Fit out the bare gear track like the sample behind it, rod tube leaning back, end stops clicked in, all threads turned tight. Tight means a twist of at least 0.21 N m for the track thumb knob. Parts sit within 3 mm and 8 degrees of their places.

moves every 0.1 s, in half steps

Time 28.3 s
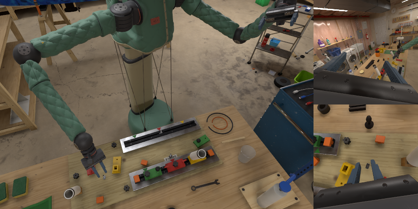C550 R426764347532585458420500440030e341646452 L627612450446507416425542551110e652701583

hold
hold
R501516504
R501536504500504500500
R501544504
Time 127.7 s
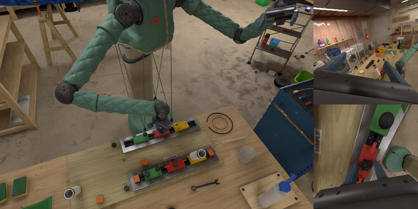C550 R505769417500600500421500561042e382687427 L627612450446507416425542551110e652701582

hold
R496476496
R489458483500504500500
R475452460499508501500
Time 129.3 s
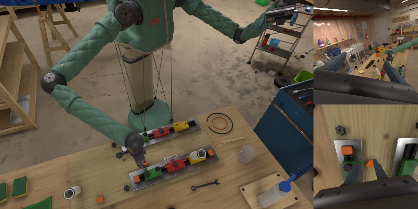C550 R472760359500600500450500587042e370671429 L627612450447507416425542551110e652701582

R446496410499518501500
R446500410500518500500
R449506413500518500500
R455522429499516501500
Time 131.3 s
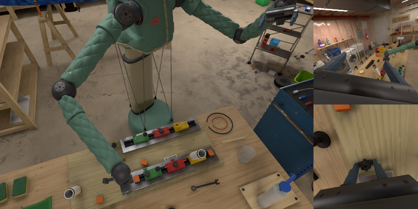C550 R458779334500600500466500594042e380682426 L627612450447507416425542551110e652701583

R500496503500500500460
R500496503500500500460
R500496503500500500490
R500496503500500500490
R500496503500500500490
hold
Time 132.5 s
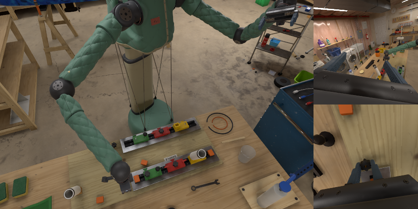C550 R458772334500600500466500594028e378680426 L627612450446507416425542551110e652701583

R524408530500490500500
R541420547500482500500
R555444564500478500500
R567470577500474500500
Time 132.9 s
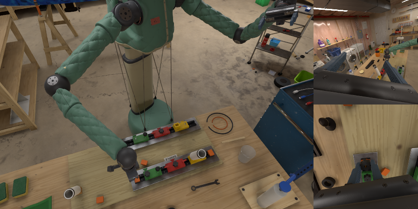C550 R467758344499600499454500589028e375674427 L627612451447507416425542551110e652701583

R571486581501472499500
R576496586501468499500
R574498587500468500500e528522489
R574498587500470500500e534524486
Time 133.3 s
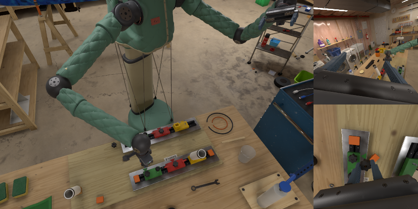C550 R483758361500600500436500577028e376675427 L627612450446507416425542551110e652701582

R574496587500470500500e537528486
R576496588501470499500e540532486
R576496588501470499500
R576496586500470500500
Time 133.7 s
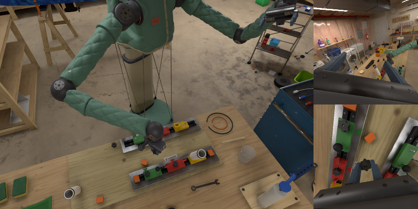C550 R498758378500600500421500561028e380679425 L627612450446507416425542551110e652701582

R577496587500468500500
R577498587500468500500
R576498588501470501500
R576496588501470501500
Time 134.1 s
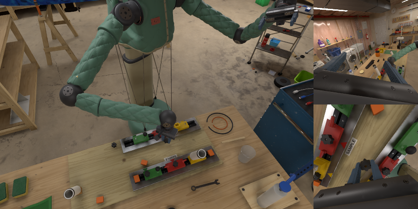C550 R514758396499600500409499542028e389686423 L627612450446507416425542551110e652701582

R574496587500470500500
R574496587501470499500e571540487
R576498588501470499500e577538487
R577498587500470500500e582538487
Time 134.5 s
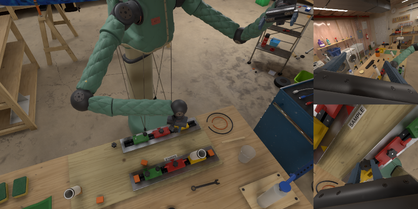C550 R529758413500600501402500522028e401693420 L627612450447507416425542551110e652701582

R576500586500470500500
R569506578500472500500
R559514571500474500500
R539524548500484500500
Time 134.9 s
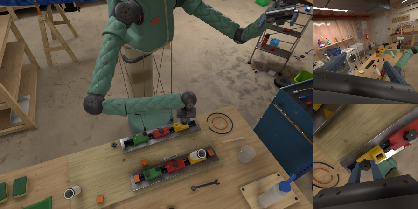C550 R543760428499600500400499502028e415700419 L627612450446507416425542551110e652701582

R524526530501490499500
R507518513
hold
R499498501
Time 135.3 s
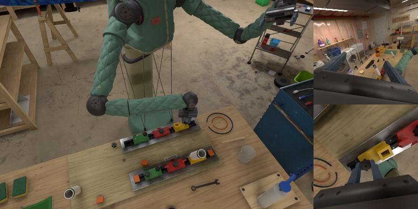C550 R545764431500600501400500500028e418703420 L627612450446507416425542551110e652700582

hold
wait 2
R499500504
R497504506497500500500
R496508504
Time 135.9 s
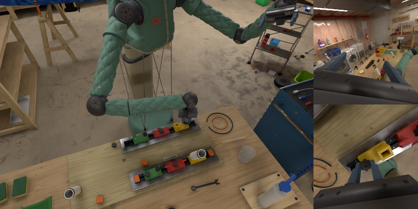C550 R544765431500600500400500500028e418703420 L627612450447507416425542551110e652701582

R497508503
R500506503
R500506503
hold
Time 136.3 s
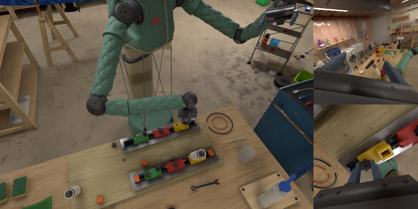C550 R544765431500600500400500500028e418704420 L627612451447507416425542551110e652701582

hold
R499500501
R499494501
R499494501
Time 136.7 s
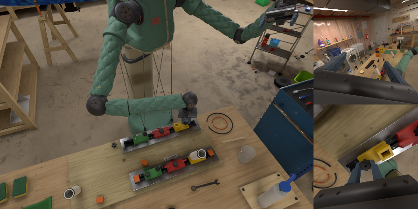C550 R544765431500600500400500500028e418704420 L627612450446507416425542551110e652701582

R496494501
R497498503
R497502503
R500504503
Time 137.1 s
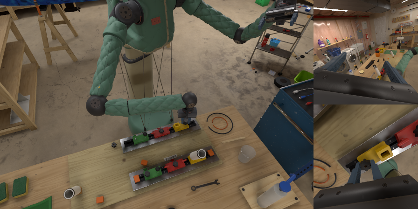C550 R544765431500600500400500500028e418703420 L627612450447507416425542551110e652700582

R500504503
hold
hold
hold
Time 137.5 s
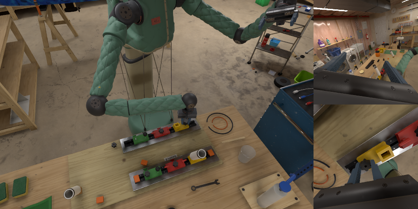C550 R544766431500600500400500500028e418704420 L627612450447507416425542551110e652701582

hold
R500502503
R501506504
R503506503
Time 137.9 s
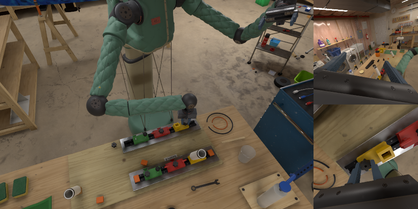C550 R544767431500600500400500500028e418704420 L627612450447507416425542551110e652700582

R501504501
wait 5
R500498503
hold
hold
R500498503500500500514
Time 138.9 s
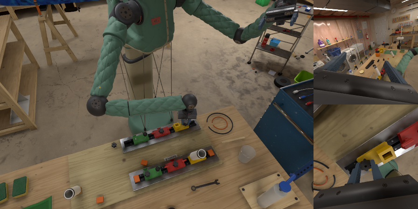C550 R544768431500600500400500500028e418705421 L627612450446507416425542551110e652701582

hold
hold
R500498503
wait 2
R496470501500498500500
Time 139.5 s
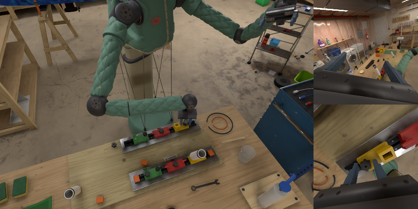C550 R544768431500600500400500500042e418705421 L627612450446507416425542551110e652701582

R487446498500496500500
R469432494500488500500
R451436490500480500500
R431452484500470500500
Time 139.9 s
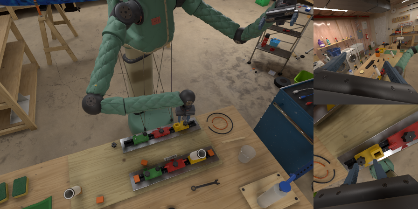C550 R539757429500600500400500492042e412698419 L627612450446507416425542551110e652701582

R415470479500466500500
R407486476500462500500
R407492476500462500500e422446509
R411496475500462500500
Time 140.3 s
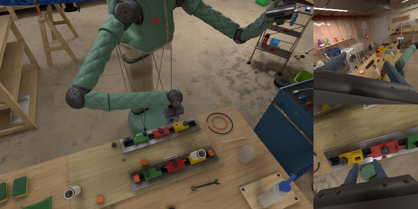C550 R520753424500600500406500466042e394686421 L626612450447507416425542551110e652701582

R413496477500462500500
R408498478501462501500
R410496476500464503500
R410496476499464501500
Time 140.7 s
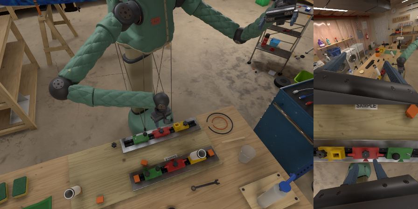C550 R504753419500600500416500445042e378675425 L627612450447507416425542551110e652701582

R408498478500462500500
R408498478500462500500
R410496476500462500500
R407496476500462500500
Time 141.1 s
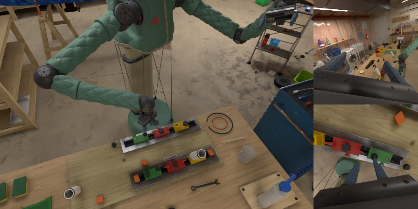C550 R483753413500600500437500423042e363661432 L626612450447507416425542551110e652701582

R410496476500462500500
R410496476500462500500
R410496476500462500500
R408496475499462501500
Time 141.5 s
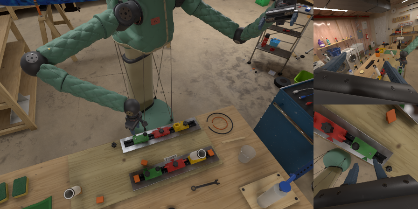C550 R465753408500600500460500409042e352648440 L627612450447507416425542551110e652701582

R407498476499462501500
R408498478500462500500
R410500476500462500500
R414514478501464501500
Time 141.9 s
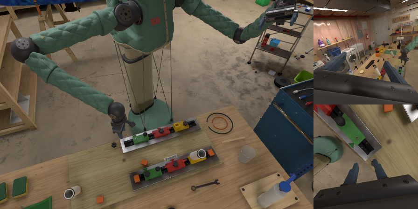C550 R445754402500600500486500401042e345635448 L627612450447507416425542551110e652701582

R422532481501468501500
R439550487500474500500
R460560491499484501500
R480558497499492501500
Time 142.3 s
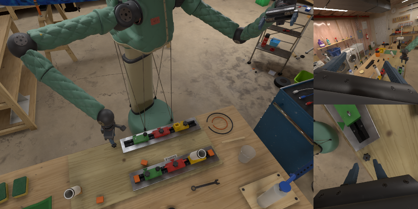C550 R432763399500600500504500400042e344633449 L627612450447507416425542551110e652701582

R493544501500492500500
R499520501500470500500
R501504504500442500500
R501496504499428499500
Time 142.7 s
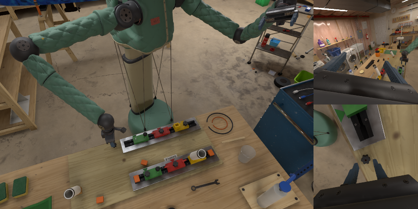C550 R432770398500600501519501402042e345635448 L627612450446507416425542551110e652701582

R501496504499428499500
R500496503500454500500
hold
hold
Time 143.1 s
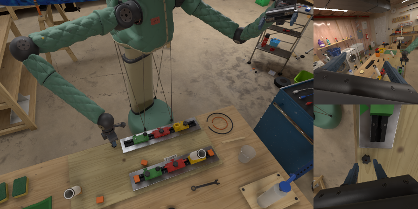C550 R432770399500600500556500417042e345635448 L627612450447507416425542551110e652701582

hold
R500512503
R500526503
R500532503
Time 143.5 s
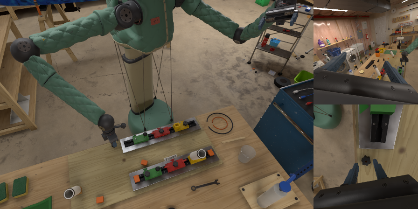C550 R432772399500600501556500417042e346637447 L627612450447507416425542551110e652701582

R500528503
R500522503
R500518503
hold
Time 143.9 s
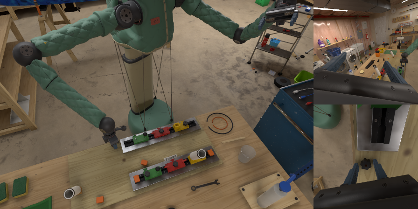C550 R432779398500600501556500417042e347640445 L627612450446507416425542551110e652701582

hold
R500496503
hold
R500498503499500501460
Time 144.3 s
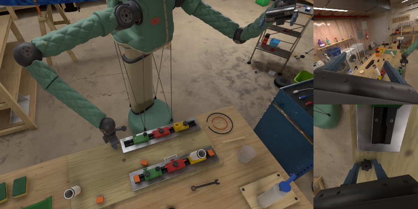C550 R432779399500600500556500417042e347641445 L627612450447507416425542551110e652701582

R500496503499500501460
R500496503500500500460
R500496503500500500460
hold
hold
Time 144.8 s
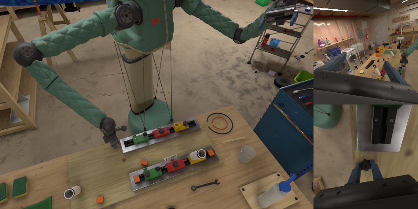C550 R432779399499600500556500417028e347641445 L627612450447507416425542551110e652701582

hold
hold
R500472503 L486522500508494500460
R501446501 L469546494517488503460
R504424501499498499500e489480514 L455568488525482503460
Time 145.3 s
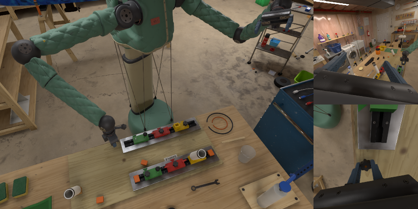C550 R432772398500600500556500417028e346638446 L622619449451513414422537550098e653701585

R511422506500494500500 L449578488530480505460
R524434507500486500500 L446582488531478503460
R540456509500478500500 L446584485530478505475
R556478509500472500500 L448586484531478503500e489508480
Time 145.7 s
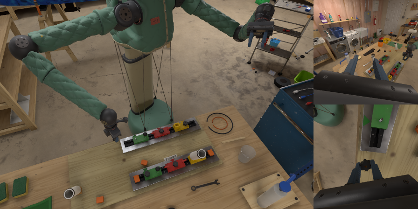C550 R438761400500600500566500424028e344634449 L611637445464531412414525544043e654700587

R565490509500468500500 L448586484532478505500e486508472
R566496511500464500500 L445584487532478505500
R569496513500462500500 L444586488532478505500
R568496515500464500500 L444582491531480503500
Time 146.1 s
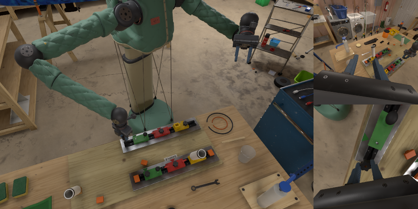C550 R452761401500600500582500443028e348642444 L600655441476550417407513534043e652702582

R565496515500466500500 L445580492531480503500
R562498512499468499500 L445582492531478503500
R554502509499472499500 L446584491532478505500
R540510509500478500500 L442586490532478505500
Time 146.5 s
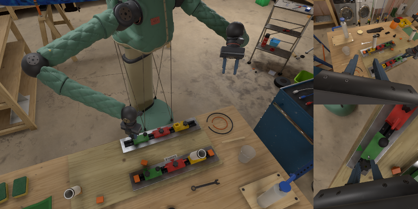C550 R464761403500600500593500463028e354651439 L589673439487567427402503521043e648704573

R525516506500480500500 L444584491531478503500
R511510506500456500500 L444582491531478503500
R506502506499424501500 L442580492531478506500
R500496503499408501500 L443578494531478506500
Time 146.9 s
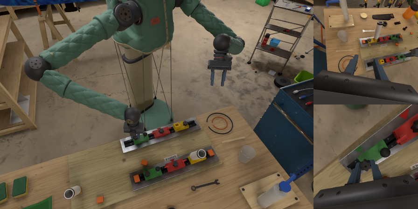C550 R466764403500600499600500501028e356655437 L577690436495582442400497505043e640706562

R500496503500406500500 L445580495531480503500
R499496504500406500500 L445580492531480503500e444524437
R500496503500408500500 L442582492532478505500e443522439
R500496503499440501500 L441582494532478505500e462494442
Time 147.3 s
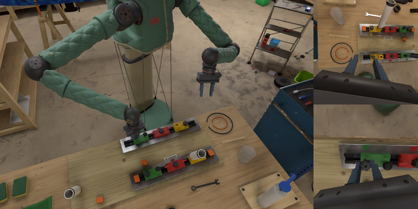C550 R466764403500600500580500561028e356655437 L565708434499592462401495489043e630711551

L443578494531478503500e481464443
R501496504500496500500 L442580492531478503500e475468440
L443578494530478505500e468474442
L443584497528480506500e462486444
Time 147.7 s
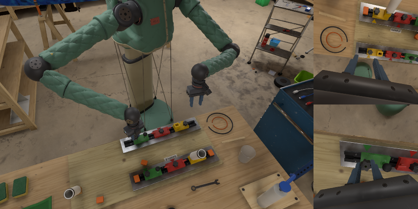C550 R466764403500600500577500564028e356655437 L555723432501598481403496475043e626706540

L449588494527482505500e465484450
L458598497523484503500e465494459
L467598498517488503500e462512473
L482594501510492502500
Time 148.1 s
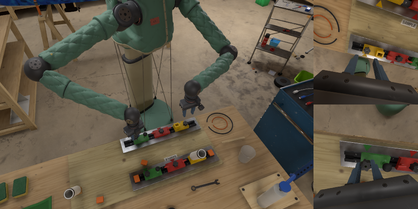C550 R466764403500600500577500564028e356655437 L545746430500600499407500463043e620705533

L489586503504496501500
L496566501
L499548504500494500500
L500524503500466500500
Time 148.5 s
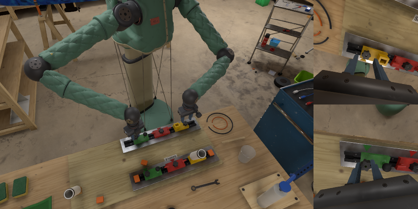C550 R466764403500600500577500564028e356655437 L544759430500600500409500458043e616711535

L500506503500434500500
L499496501499414501500
L500498503500412500500e463546505
L500496503500412500500
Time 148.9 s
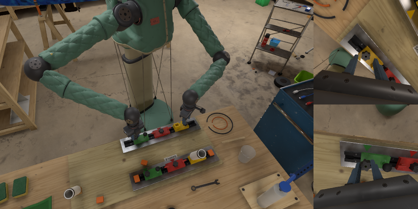C550 R466764403500600500577500564028e356655437 L544759430500600500448500415043e612718537

L500498503500410500500
L500496503499412499500e483508494
L500498503499418499500
L501496501500446500500
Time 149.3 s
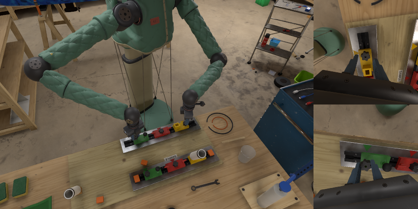C550 R466764403500600500577500564028e356655437 L544759430500600499504499400043e609723538

L499498504501478501500
hold
hold
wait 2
L500496506
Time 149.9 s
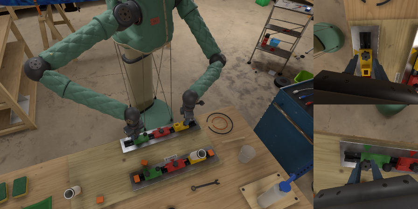C550 R466764403500600500577500564028e356655437 L544759430500600500509500400043e607725539

L500494506
L500494506
hold
hold
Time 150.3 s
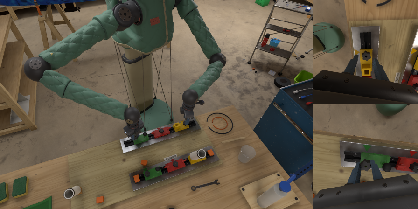C550 R466764403500600500577500564028e356655437 L544759431500600500508500400043e608725539

R500502503 L499516501499500499496
R500508503 L497534500
R500510503501500501500 L497540500
R500508503 L499534501
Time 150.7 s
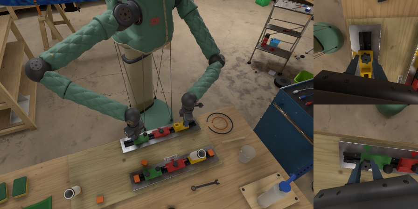C550 R466766403500600500577500564028e357656437 L544765430500600500508500400039e606726540

R500504503 L500520503
hold
L500496503
hold
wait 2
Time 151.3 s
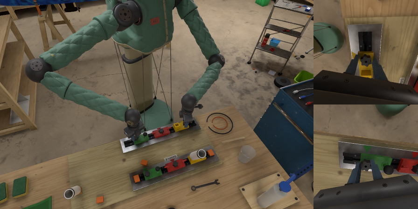C550 R466766403500600500577500564028e357656437 L544767430500600500508499400039e606727540

R500502503 L500496503500500500460
R500506503
R500506503 L500498503
R500504503499506499500 L500498503500506500500
